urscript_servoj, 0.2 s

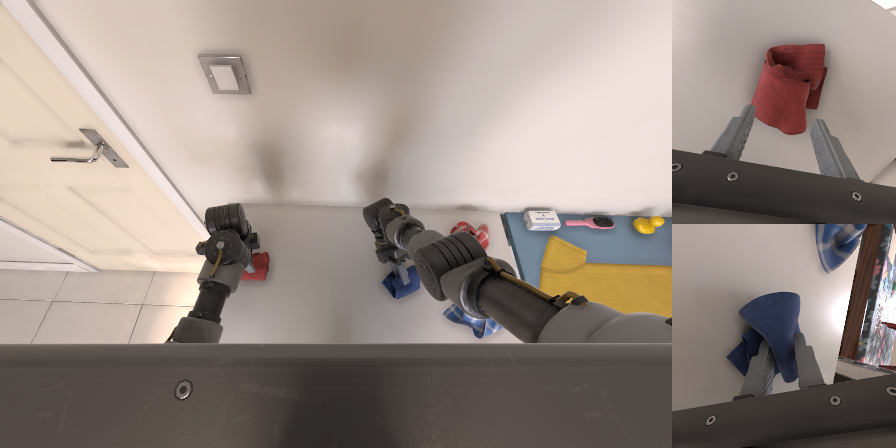R joints 36 -8 -21 21 -10 -102 -91, 410 -194 796, -62 -36 -70, -61 -35 71, 22. L joints 7 1 -9 90 20 -96 89, 452 243 847, 0 0 -100, 98 17 0, 60. Torso joints 940. Base. Head 0 60. Camera 116 0 1619, 50 0 -87, 0 -100 0
servoj([0.6207, -0.1313, -0.3621, 0.3658, -0.1719, -1.7747, -1.5843]) # right
rq_move(205) # right
servoj([0.1165, 0.0187, -0.1512, 1.5641, 0.3477, -1.6796, 1.5472]) # left
rq_move(116) # left
set_torso([0.940])
set_base([0.000, 0.000, 0.0000])
set_head([-0.0005, 1.0463])

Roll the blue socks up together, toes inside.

servoj([0.6403, -0.1427, -0.3732, 0.3211, -0.1223, -1.7504, -1.6266]) # right
rq_move(198) # right
servoj([0.1164, 0.0198, -0.1521, 1.5676, 0.3480, -1.6828, 1.5479]) # left
set_torso([0.939])
set_base([0.000, 0.000, 0.0001])
